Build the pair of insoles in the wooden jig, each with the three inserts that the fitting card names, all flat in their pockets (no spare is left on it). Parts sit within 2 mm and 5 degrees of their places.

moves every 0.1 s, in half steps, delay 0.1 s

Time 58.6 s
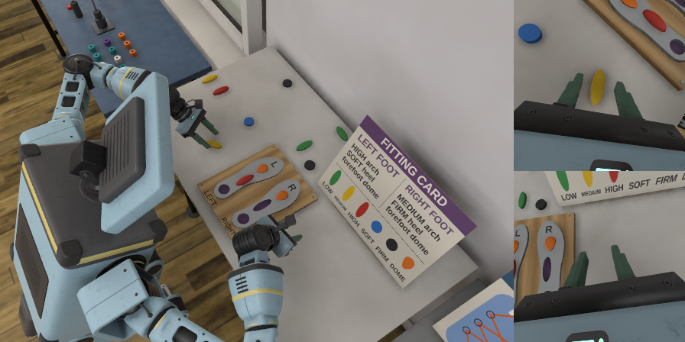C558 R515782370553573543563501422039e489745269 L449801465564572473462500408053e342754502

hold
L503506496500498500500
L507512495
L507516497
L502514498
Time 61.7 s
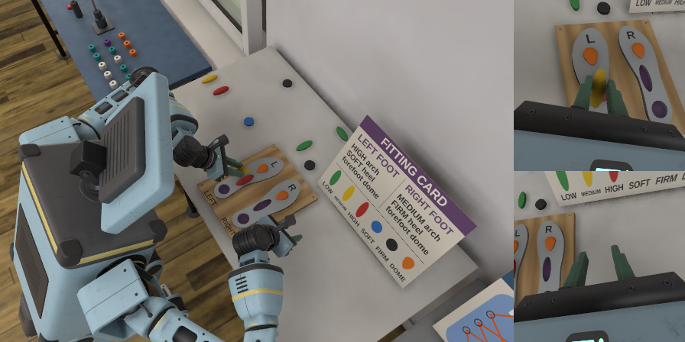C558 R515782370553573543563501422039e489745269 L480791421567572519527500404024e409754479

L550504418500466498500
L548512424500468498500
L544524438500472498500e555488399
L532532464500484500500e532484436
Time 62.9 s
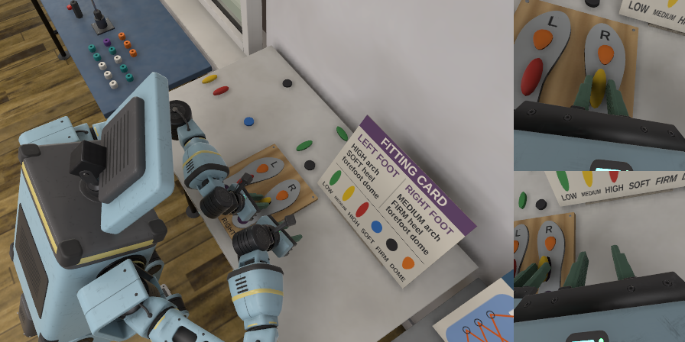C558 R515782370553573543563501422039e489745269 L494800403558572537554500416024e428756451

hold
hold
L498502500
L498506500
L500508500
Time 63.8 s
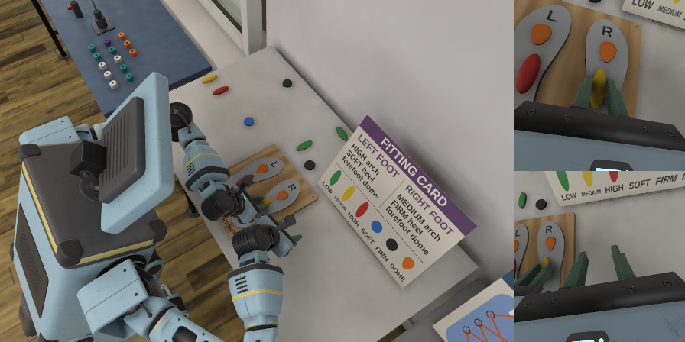C558 R515782370553573543563501422039e489745269 L494802403558572538555500416024e428757450

hold
L500500500500502500510
L500500500500502500508
hold
hold
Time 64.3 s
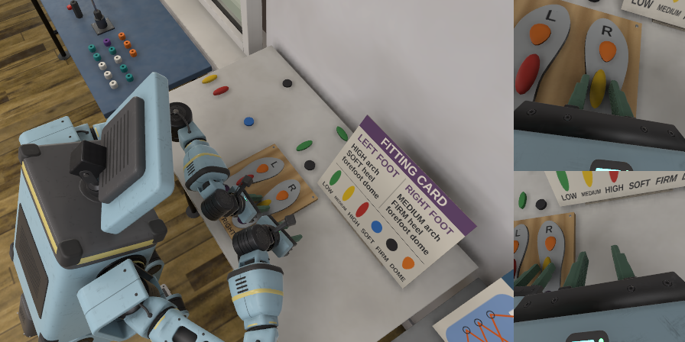C558 R515782370553573543563501422039e489745269 L494802403558572537554500416032e428757451

hold
hold
L499478506
L498458516
L493454546
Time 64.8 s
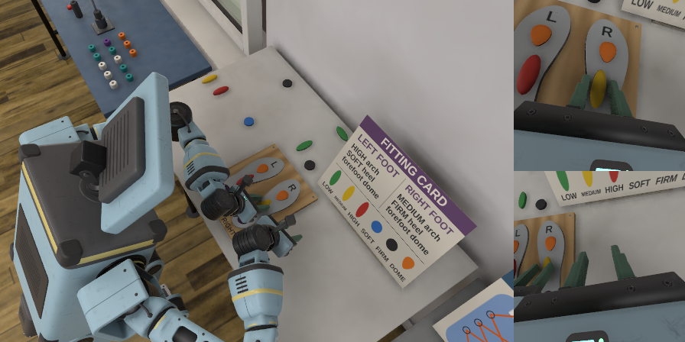C558 R515782370553573543563501422039e489745269 L494799404559572537554500416032e427754452

L489462577500500500534
L486478595500502500500
L485490601
L485496601500502500500
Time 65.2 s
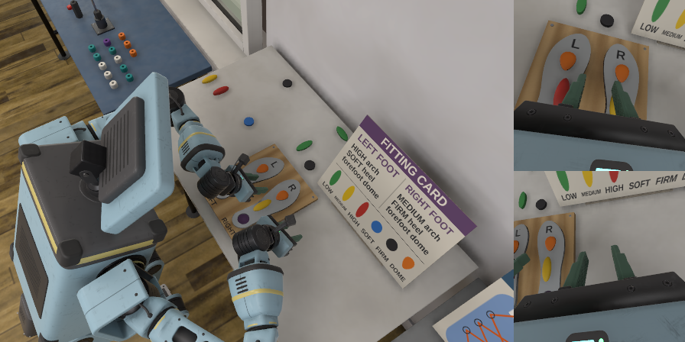C558 R515782370553573543563501422039e489745269 L490792424559572537553500415065e418751469

L485500601500502502500e439492574
L485500603500502502500e435492569
L485498601500502500500e432496565
L485500601500502500500e428498560
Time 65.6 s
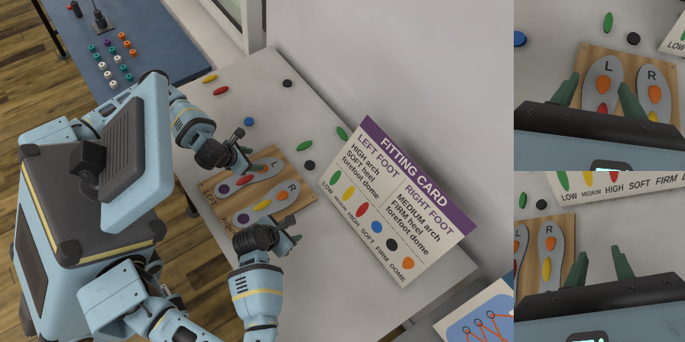C558 R515782370552573543563501422039e489745269 L487792444559572535551500414066e404750484

L485498601500504500500e428498552
L483500601e429500546
L483500601500502500500e432498538
L485504601502502502500
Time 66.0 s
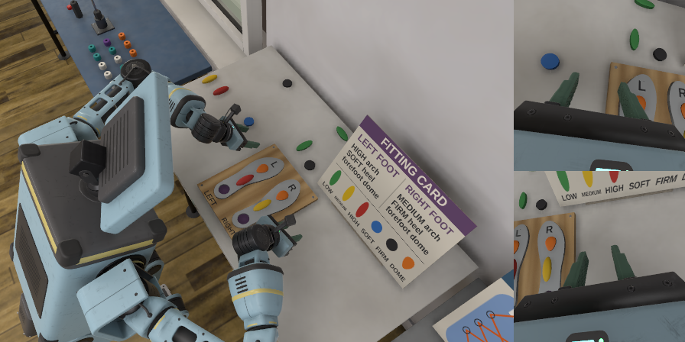C558 R515782370552573543563501422039e489745269 L483792466561572534549499413066e387750494

L488506597
L491524586500502500500
L496536570
L499540546
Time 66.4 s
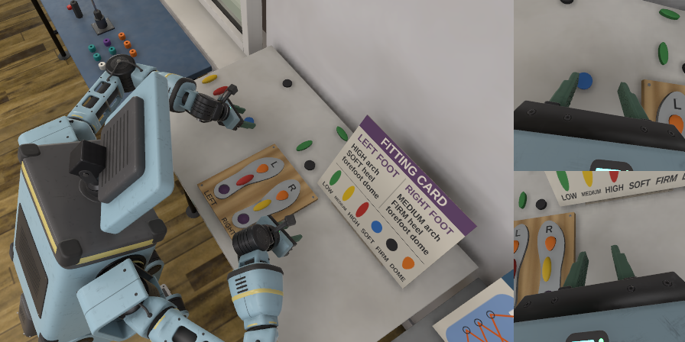C558 R515782370552573543563501422039e489745269 L480796488561572533548500412066e377753499

L503534521
L503520505
hold
hold
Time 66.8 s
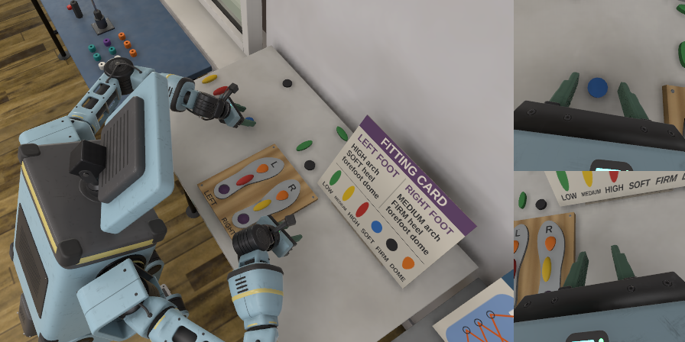C558 R515782370553573543563501422039e489745269 L481801491561572533548500412066e376755499

hold
L504508501500502500500e504496499
L508516501
L506516501
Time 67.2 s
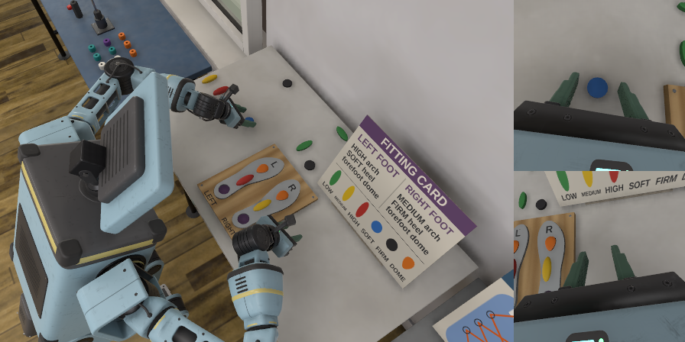C558 R515782370553573543563501422039e489745269 L481802491561572533547500412066e377755499

L502514500
L500508502
L500506502
hold
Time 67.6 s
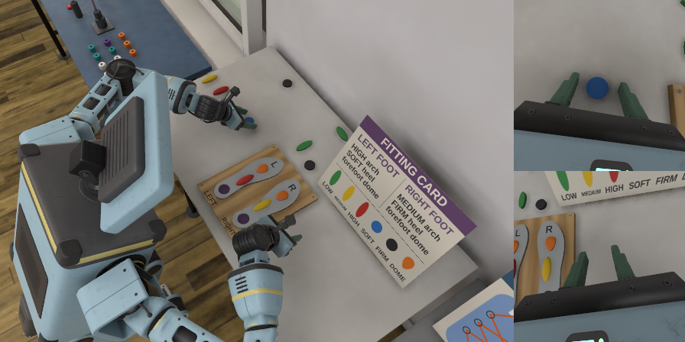C558 R515782370553573543563501422039e489745269 L482805491561572533547500412066e377756498

hold
L500500498500500500462
hold
hold
hold
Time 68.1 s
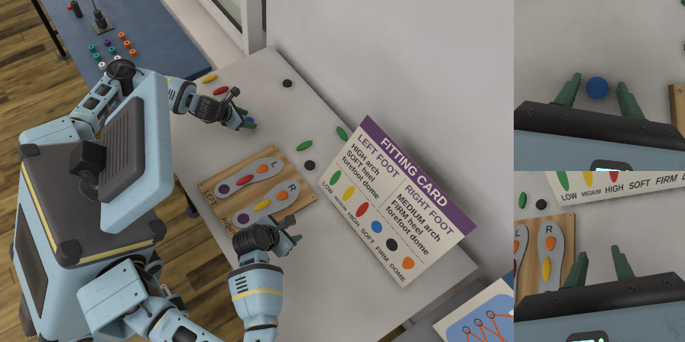C558 R515782370553573543563501422039e489745269 L482805491561572533547500412037e377756498

hold
hold
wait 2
L498480498
L495458491500504502500
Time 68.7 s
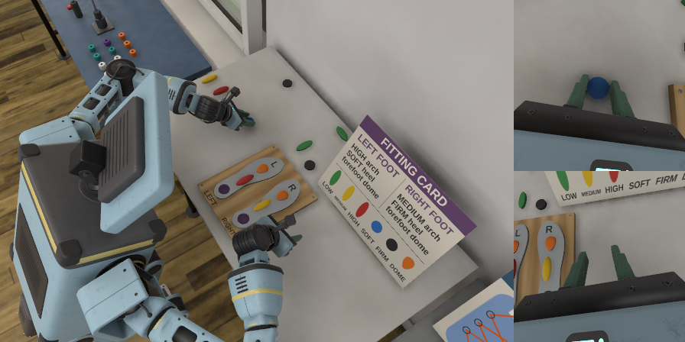C558 R515782370553573543563501422039e489745269 L482805491561572533547500412036e377756498

L491446466500514500500
L483448439500522500500
L476462418500528500500e485478506
L473482407500534500500e487486504
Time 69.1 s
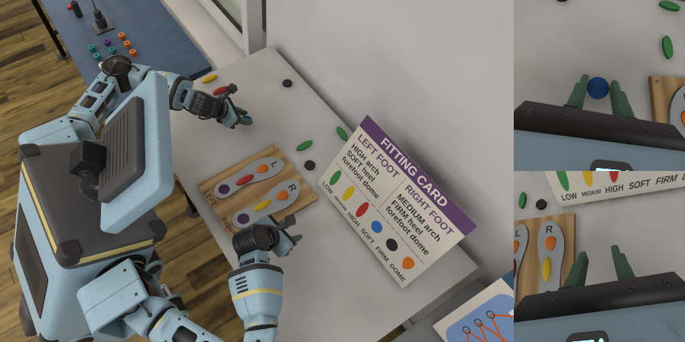C558 R515782370553573543563501422039e489745269 L479793481565572526536500407036e374751500

L472494401500536500500e492494503
L472498401498536502500e500498500
L472500401498536502500e504500499
L470500401498538500500e504500499
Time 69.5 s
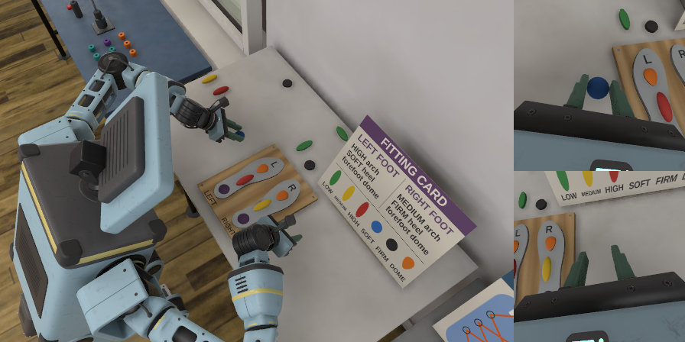C558 R515782370553573543563501422039e489745269 L472792456569572504507500400036e373750500

L470498401498538500500e506498499
L468500400500536500500e515500496
L470502401500536500500e524500491
L472506405500534502500e527502492
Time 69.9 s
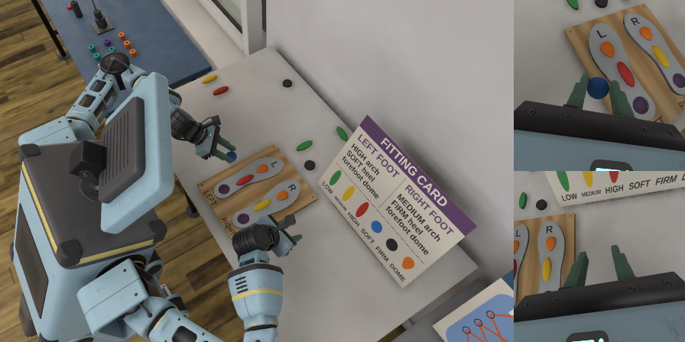C558 R515782370553573543563501422039e489745269 L466791437569571487482500402036e377750499

L475514409498532502500e532508489
L481524420498528500500e532514487
L491528448500518500500
L500528476500508500500
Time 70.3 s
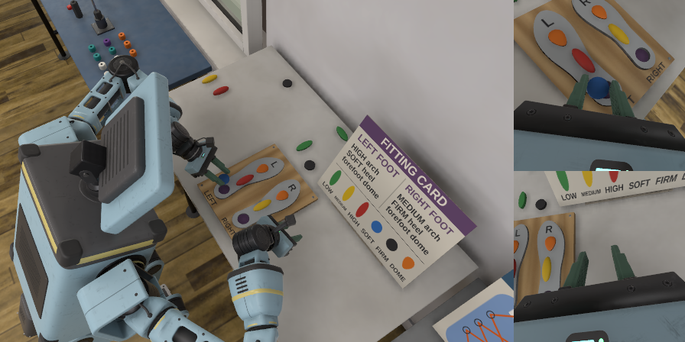C558 R515782370553573543563501422039e489745269 L462795418564571472460499408036e384752496

L501518492
hold
L500500500
hold
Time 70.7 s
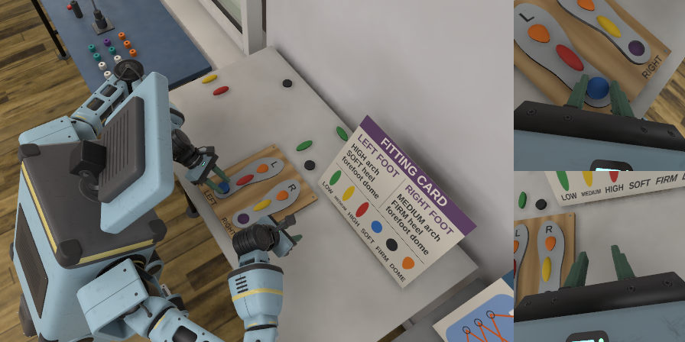C558 R515782370553573543563501422039e489745269 L462798416563572470459499409036e385754496

hold
hold
L502500502
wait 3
L500504500
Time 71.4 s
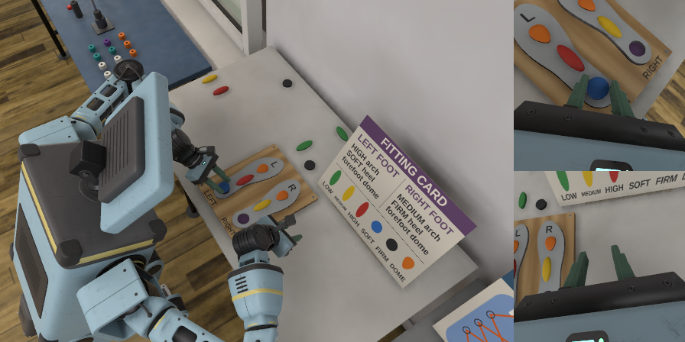C558 R515782370553573543563501422039e489745269 L462798417563572471459499409036e385754496

L500506500
L500506498
hold
L500500500
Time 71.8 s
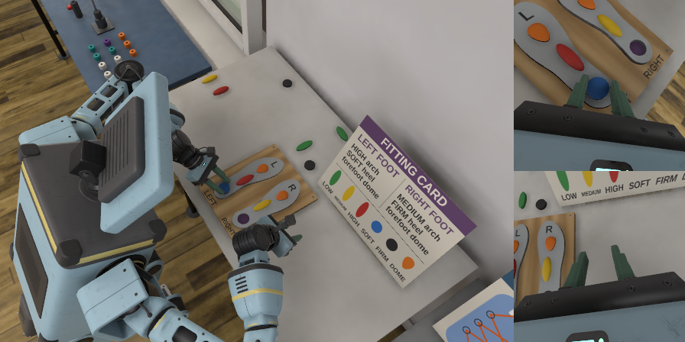C558 R515782370553573543563501422039e489745269 L462799416563572471459499409036e385755495

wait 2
L500502500
L500504500500498500500
L500508500
L498510500
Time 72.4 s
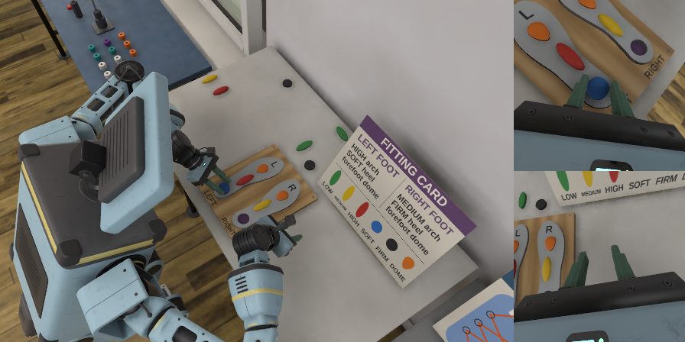C558 R515782370553573543563501422039e489745269 L462800416564572471460499409036e385756495

L500508500
hold
L500500500
hold
L500500500500500500510
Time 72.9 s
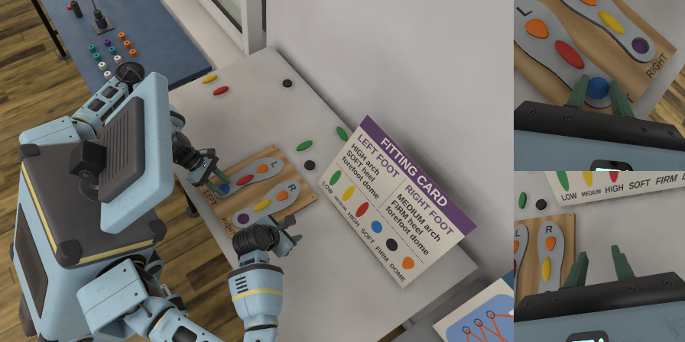C558 R515782370553573543563501422039e489745269 L462801416564572471460499409036e385757495

L500500500500500500508
hold
hold
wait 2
L506480503
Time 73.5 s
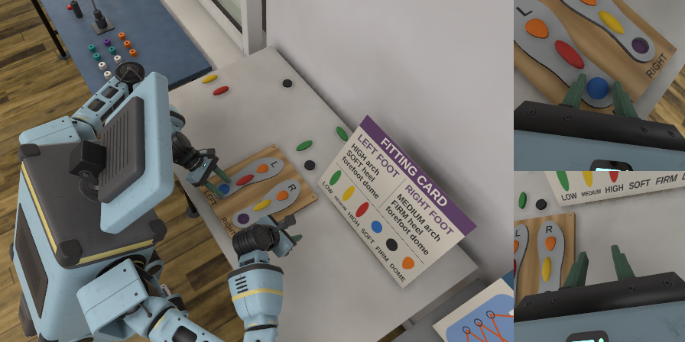C558 R515782370553573543563501422039e489745269 L462801416564572471460499409044e385757495

L517460507500498500500
L546458515500492500500e519466495
L573468525500488498521e530472486
L589478529500486498500e535486483
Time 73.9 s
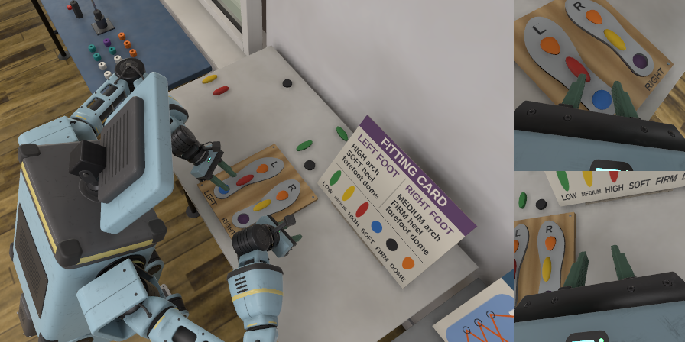C558 R515782370553573543563501422039e489745269 L472793420565571474464499407051e389751494

L594490532500486498500e540496478
L596496534500486498500e542500474
L594498532500484498500e543500472
L596498532501484496500e543502470
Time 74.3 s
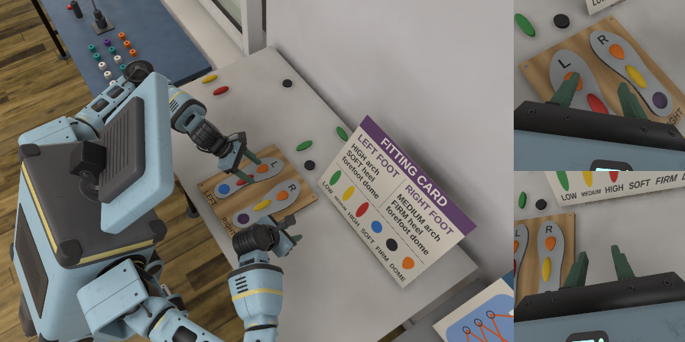C558 R515782370553573543563501422039e489745269 L493792428568571482475499403065e398750488

L596498534501484496500e546502464
L594498534500484498500e546502460
L592498532500486498500e549502455
L592504532501486496500e545506452
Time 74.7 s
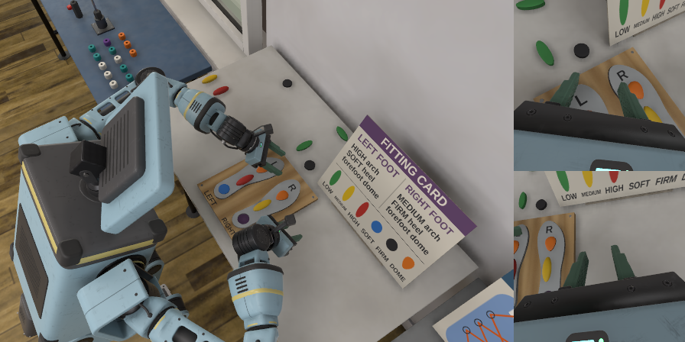C558 R515782370553573543563501422039e489745269 L516791436571569490487499401065e409750479

L589510529501486496500
L577526526502488498500
L562540519502490498500
L541540512
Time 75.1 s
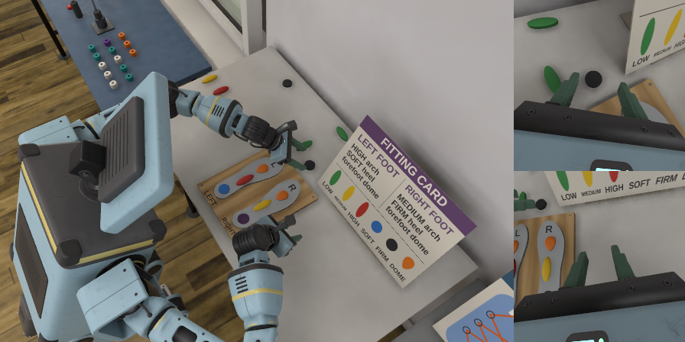C558 R515782370553573543563501422039e489745269 L531796441573569496495500400065e419754467

L520536503500498498500
L506520501
hold
hold
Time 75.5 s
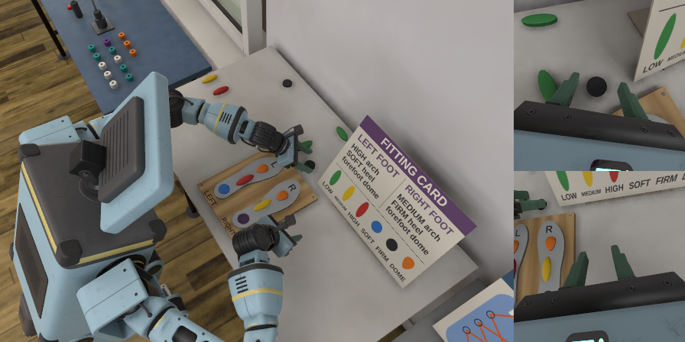C558 R515782370553573543563501422039e489745269 L534801442573568497496500400065e420757465

L500502500
L502504500
L506508501500498500500
L510512499
L508514499
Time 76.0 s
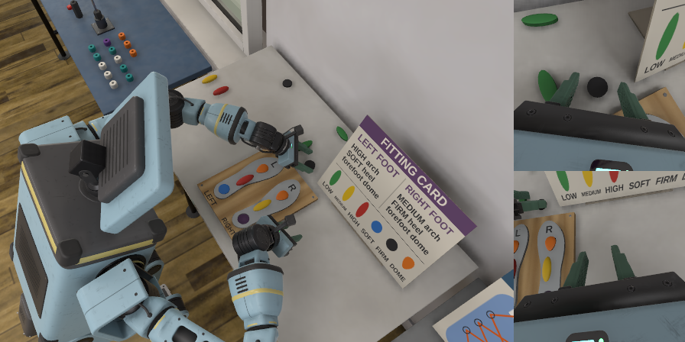C558 R515782370553573543563501422039e489745269 L534802442573568498497500400065e421758463

L504514501
L500510500
L500506500
hold
